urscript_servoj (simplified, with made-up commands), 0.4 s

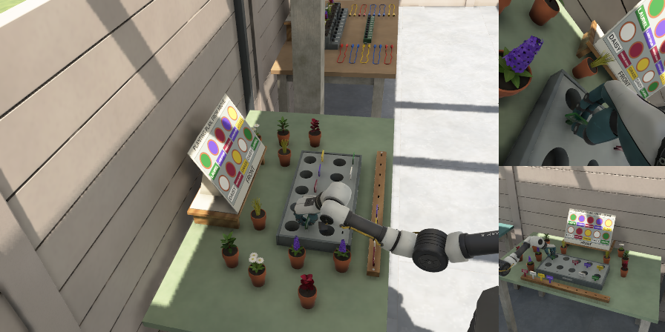R joints 53 0 56 -12 -65 -7, 712 -277 35, 7 -27 -96, 100 4 6, 8, tips 15 34 125, 24 56 126, 6 57 125, -10 43 57, -22 41 51. Torso joints 342. Base. Camera 321 772 1161, 39 -69 -61, -90 -43 -9
servoj([0.9293, 0.0011, 0.9713, -0.2076, -1.1355, -0.1138])
rq_move(234)
set_thumb([0.015, 0.034, 0.125])
set_index([0.024, 0.056, 0.126])
set_middle([0.006, 0.057, 0.125])
set_ring([-0.010, 0.043, 0.057])
set_little([-0.022, 0.041, 0.051])
set_torso([0.342])
set_base([0.000, 0.000, 0.0000])

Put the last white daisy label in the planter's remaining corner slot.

servoj([0.9392, 0.0013, 1.0315, -0.1960, -1.2008, -0.1256])
rq_move(210)
set_thumb([0.015, 0.031, 0.125])
set_index([0.024, 0.063, 0.126])
set_middle([0.006, 0.063, 0.125])
set_ring([-0.010, 0.041, 0.063])
set_little([-0.021, 0.038, 0.057])
set_base([0.000, 0.000, 0.0001])
